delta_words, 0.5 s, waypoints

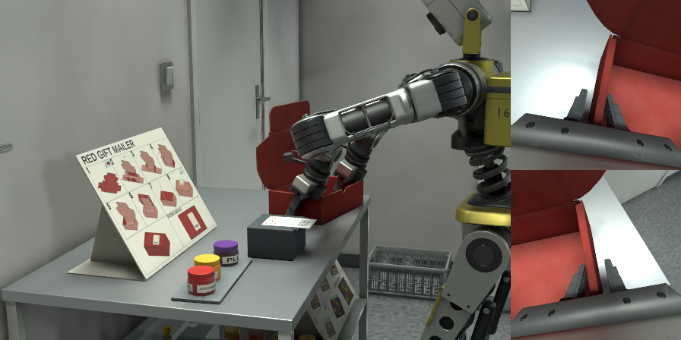R 236 512 2105, -38 88 29, 54 -4 84, 32. L 97 510 1902, -41 87 28, 55 0 83, 32. Base. Camera 1355, 0 20 98, 100 2 0

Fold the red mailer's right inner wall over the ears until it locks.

R left 5 up 3 tipnear 1 cw 1 tipleft 3 L left 1 up 1 tipleft 1 B500500500
